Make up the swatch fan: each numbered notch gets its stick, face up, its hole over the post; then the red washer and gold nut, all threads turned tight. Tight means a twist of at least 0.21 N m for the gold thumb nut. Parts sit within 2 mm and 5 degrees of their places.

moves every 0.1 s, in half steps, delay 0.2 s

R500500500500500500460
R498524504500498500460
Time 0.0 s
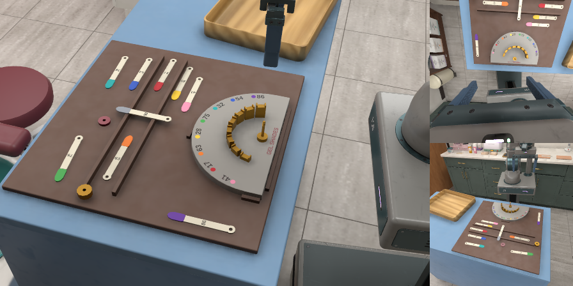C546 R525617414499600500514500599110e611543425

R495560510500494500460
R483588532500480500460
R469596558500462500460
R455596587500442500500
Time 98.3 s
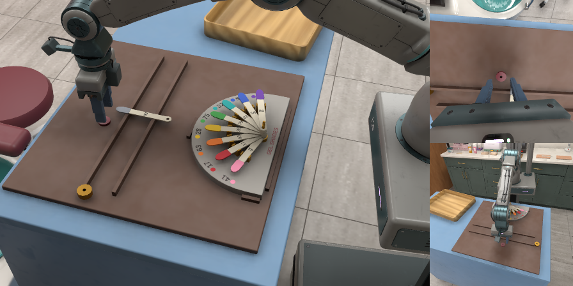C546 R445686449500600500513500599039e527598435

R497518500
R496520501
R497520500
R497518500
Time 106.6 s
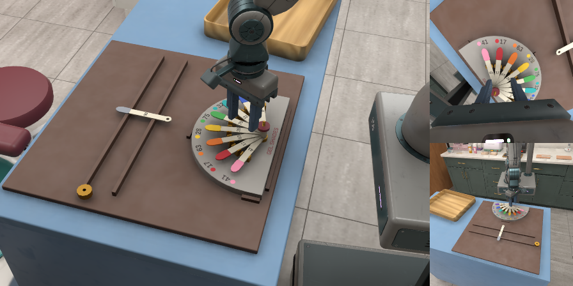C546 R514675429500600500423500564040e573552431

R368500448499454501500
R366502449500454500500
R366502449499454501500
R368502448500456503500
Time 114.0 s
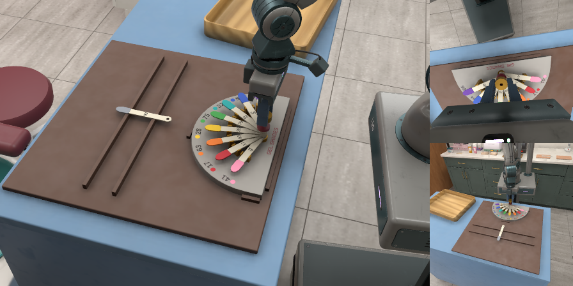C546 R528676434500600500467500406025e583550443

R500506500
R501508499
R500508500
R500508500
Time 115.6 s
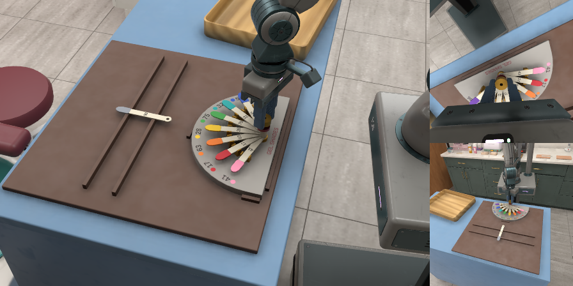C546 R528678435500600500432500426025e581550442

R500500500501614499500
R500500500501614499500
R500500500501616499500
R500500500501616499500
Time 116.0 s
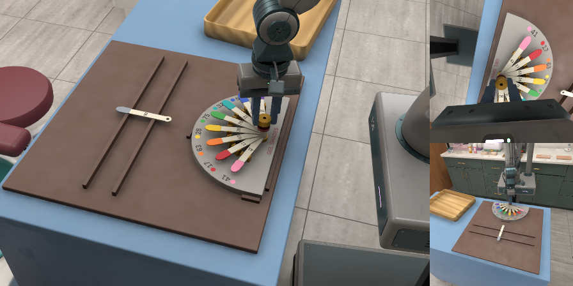C546 R528678435500600500400500500025e581550438

R500500500500614497500
R500500500500614497500
R499500501501616499500
R499500501501616499500
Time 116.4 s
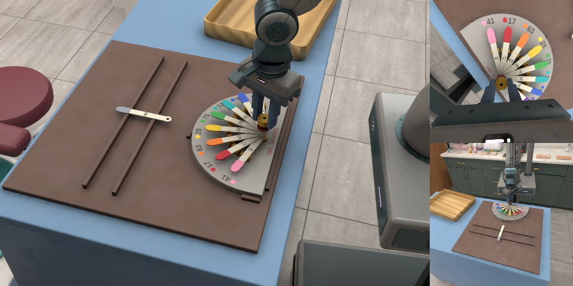C546 R528678434500600500431500573025e580549434

R499500501500614500500
R499502501500614500500
R499502501501616499500
R499502501501616499500
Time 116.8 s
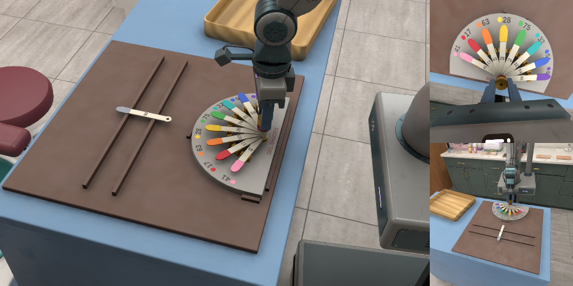C546 R528678434500600500506500600025e580549430

R499502501501614499500
R500502503503614500500
R500502503503616500500
R498502504501616499500
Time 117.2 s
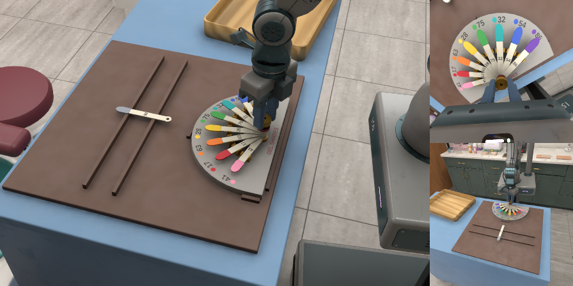C546 R528678434500600499577501563025e579549427

R500502503501616499500
R500502503503614500500
R500500503503614500500
R500500503501616499500
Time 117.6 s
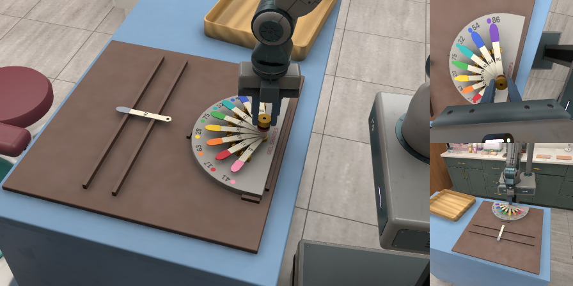C546 R528678434500600499599500486025e579550423

R501500504501616499500
R501500504501614499500
R501500504501606499500
R501500504501570499500
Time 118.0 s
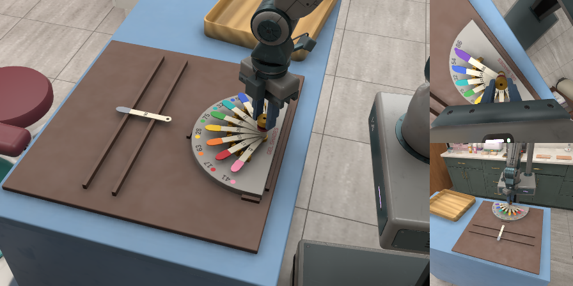C546 R528678434499600499557500418025e578550419

hold
hold
R501500504501500499500
hold
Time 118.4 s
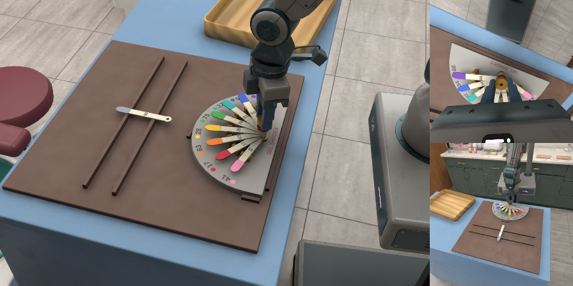C546 R528678434499600499519499402025e578550415

hold
R500500500500500500500
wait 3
R501500501500498500510
R501500501500500500509
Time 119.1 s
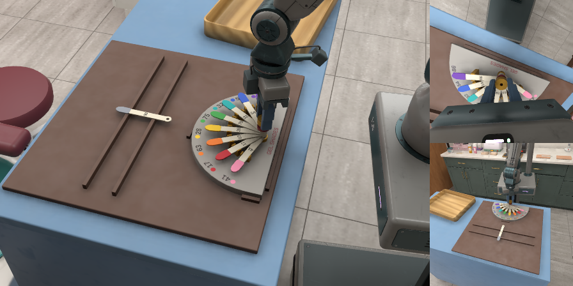C546 R528678434499600499518499402025e578550415

R501500501500500500500
R500500500
R500500500500496500500
R500500500501464499500
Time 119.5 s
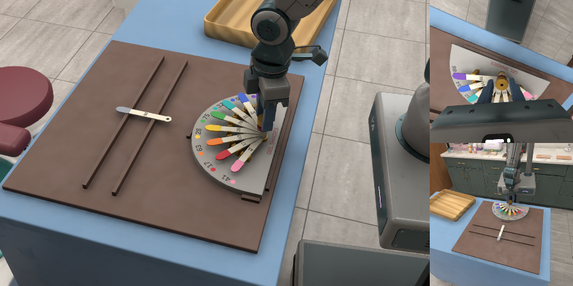C546 R528678434499600499519499402034e578550415

R500500503501422499500
R500500503501396499500
R501500501499390499500
R500500500499390499500
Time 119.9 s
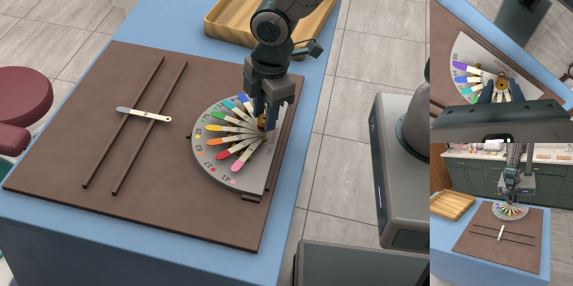C546 R528678434500600500552500415034e578550417

R500500500499390499500
R500500500499390501500
R500500500499392501500
R500500500500392500500
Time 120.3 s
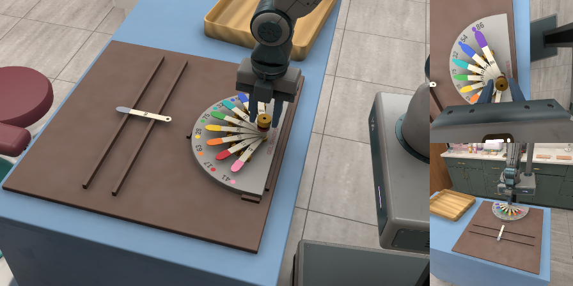C546 R528678434500600500597500477034e578550421

R500500500499390499500
R500500500499390499500
R500500500499390499500
R499500499499390501500
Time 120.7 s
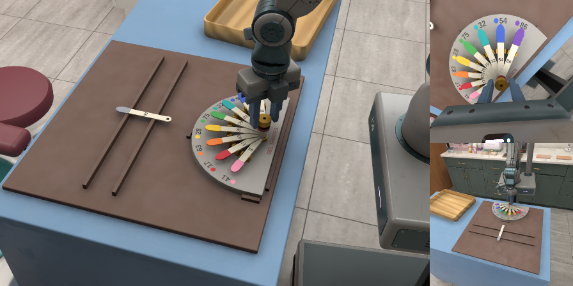C546 R528678435500600500585500552034e579549425

R500500500499390501500
R501500501500390500500
R501500499500390500500
R499500499499392499500
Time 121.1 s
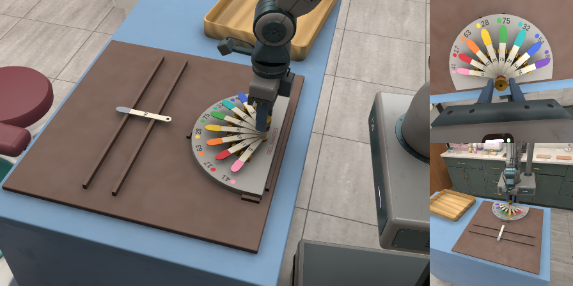C546 R528678435499600500523500597034e579549429

R500500500499392499500
R500500500499390501500
R500500500499390501500
R500500500500390500500
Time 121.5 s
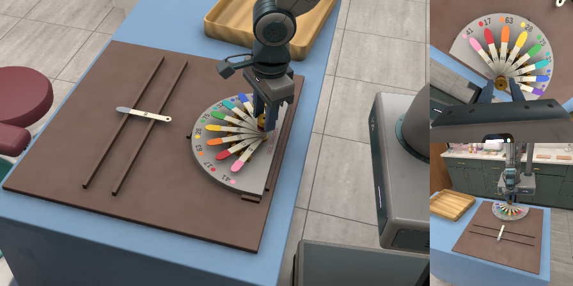C546 R528678434500600500440500580034e580549433

R500500500500390500500
R500500500499390501500
R500500500499390501500
R500500500499390501500
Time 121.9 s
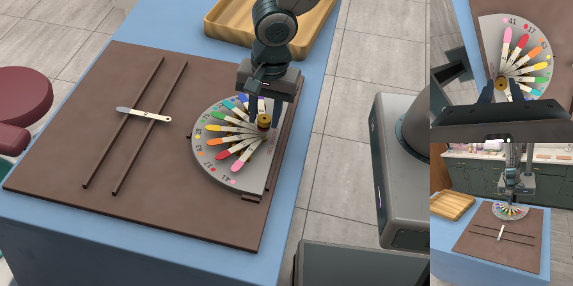C546 R528678434500600500403500523034e580550436

R500500500500390500500
R500498500500392500500
R500498500499394501500
R500500500499426501500
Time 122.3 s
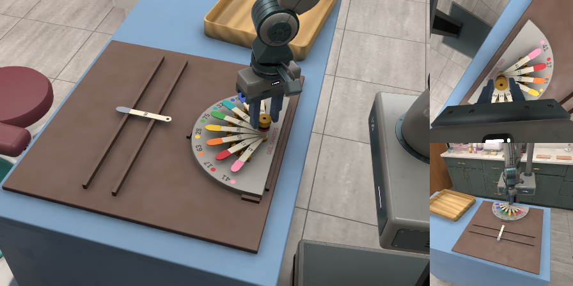C546 R528678434500600500415500448034e580550440

R500500500500468500500
R500500500
R500500500500500500466
hold
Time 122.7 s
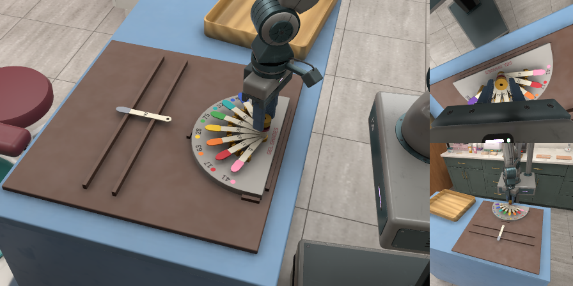C546 R528678434500600500444500417034e581550443

hold
hold
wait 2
R500500500500544500500
R500500500500588500500
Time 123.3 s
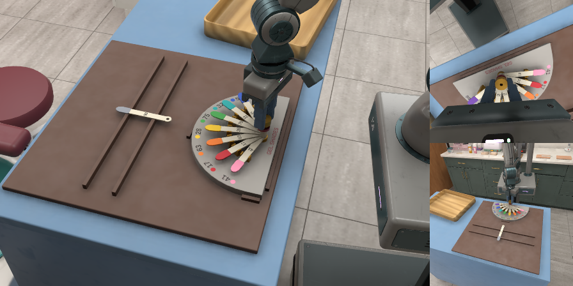C546 R528678434500600500444500417025e581550443

R500500500501608499500
R500500500501608499500
R500502500501610499500
R500502500501610499500
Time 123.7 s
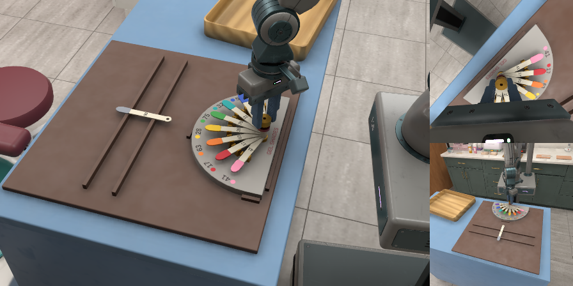C546 R528678435500600500412500453025e581550440

R500502500501610499500
R500502500501610499500
R500502500501610499500
R499502501500610497500
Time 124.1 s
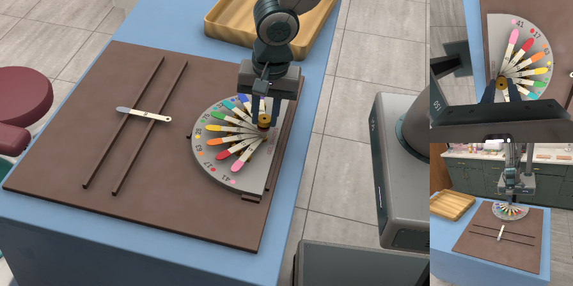C546 R528678434499600500404499529025e580550436

R499502501500610497500
R499502501501610499500
R499502501501610499500
R499502501501610499500
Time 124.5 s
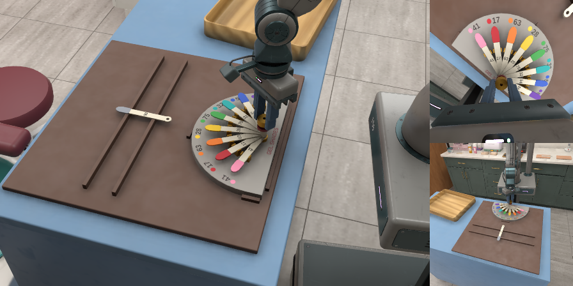C546 R528678434499600500453500588025e580549432

R499502501501610499500
R499502501501610499500
R500502503501608499500
R500502503501608499500
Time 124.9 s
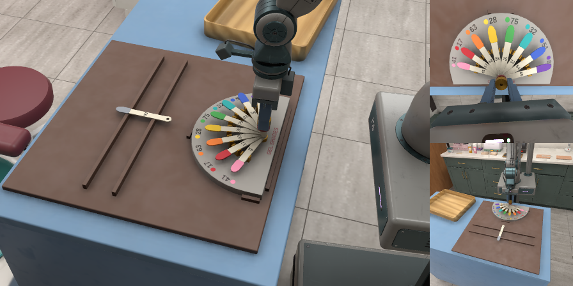C546 R528678434500600500530500596025e579549429

R500502503501610499500
R498502504501610499500
R498502504501610499500
R498502504501610499500
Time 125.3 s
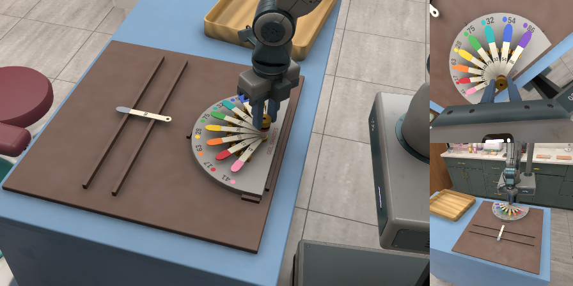C546 R528678434500600499588501547025e579549425

R500502503503610497500
R501502504503610497500
R501502504501610499500
R501502504501610499500
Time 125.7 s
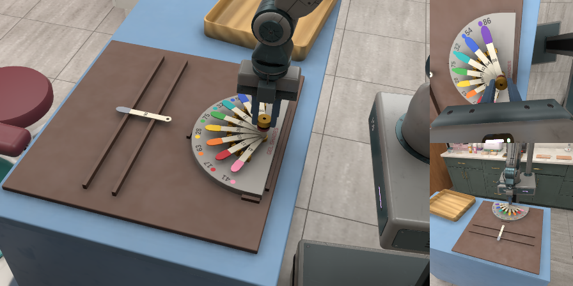C546 R528678434499600499596500471025e579550422

R501502504501610499500
R501502504501604499500
R501502504501566499500
R501502504501526499500
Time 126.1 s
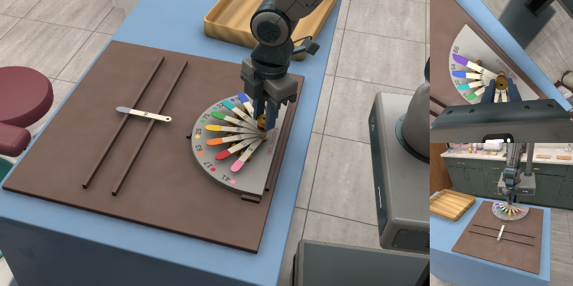C546 R528678434499600499547499412025e578550417

hold
hold
R500500500500500500500
hold
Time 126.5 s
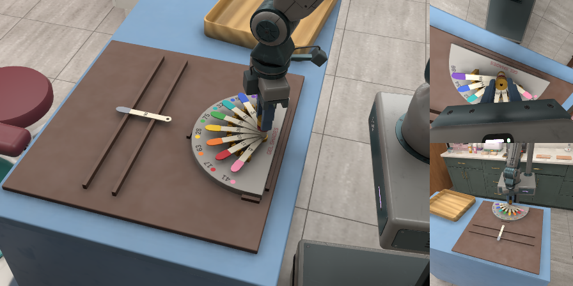C546 R528678434499600499519499402025e578551415

hold
hold
R501500501500498500510
R501500501500500500509
R500500500500500500500
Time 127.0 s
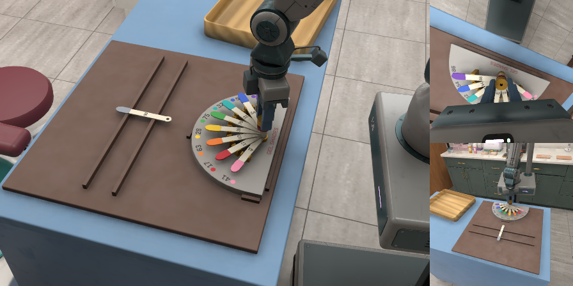C546 R528678434499600499518499402025e578551415

hold
R500500500500496500500
R500500503501464499500
R501502504501422499500
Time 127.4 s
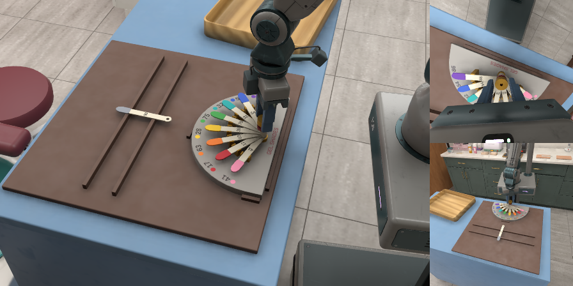C546 R528678434499600499519499402034e578551415

R501502501501396499500
R500500500499392499500
R500500500499390499500
R500500500497390500500
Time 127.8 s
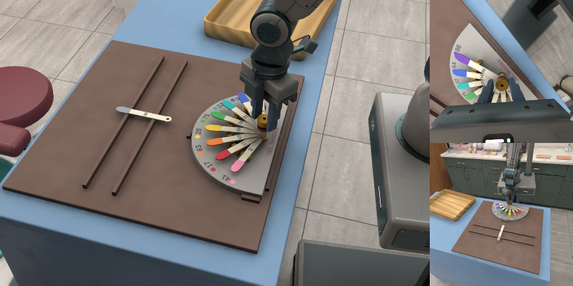C546 R528679434500600500568500426034e578550418

R500500500499390501500
R500498500499392501500
R500500500500392500500
R500500500499390499500
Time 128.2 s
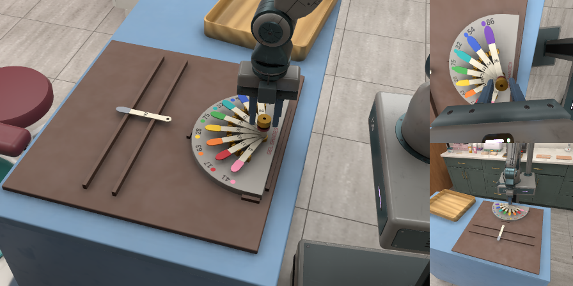C546 R528679434499600500600501505034e579550423

R500500500499390499500
R500500500500390500500
R500500500500390500500
R500500500499390499500
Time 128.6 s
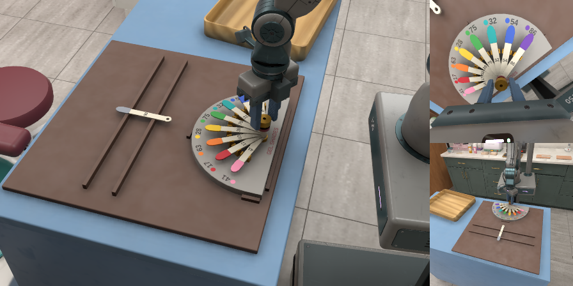C546 R528679435500600500574500567034e579550426

R500500500497392500500
R500500500499392501500
R500500500499390501500
R500500500500390500500
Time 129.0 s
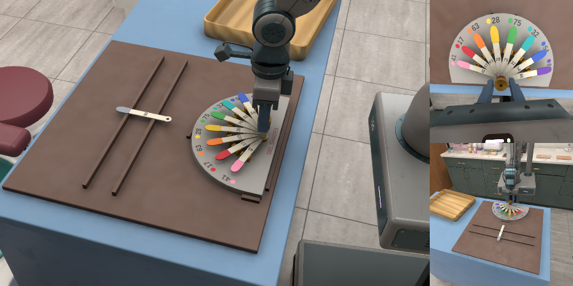C546 R528679435500600499505501600034e579550430

R500500500500390500500
R501500499500390500500
R501500499500390500500
R500500500499392501500
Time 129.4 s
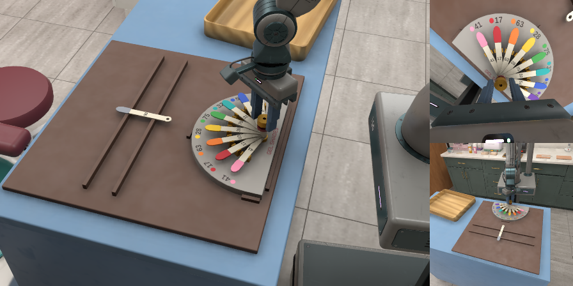C546 R528679434500600500426500567034e580550434

R500500500499392501500
R500500500500390500500
R500500500500390500500
R499500501499390501500
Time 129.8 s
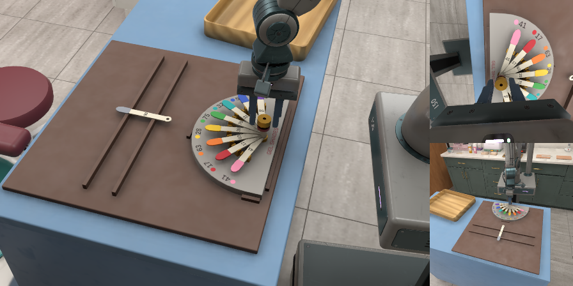C546 R528679434500600500400500495034e580550438

R500498500499390501500
R500498500500394500500
R500500500500426500500
R500502500500468500500
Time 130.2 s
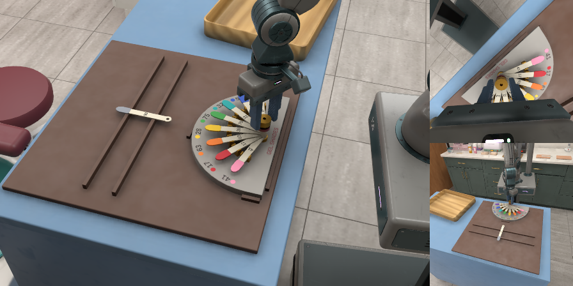C546 R528678434500600500426500433034e580550442

hold
R500500500500500500466
hold
hold
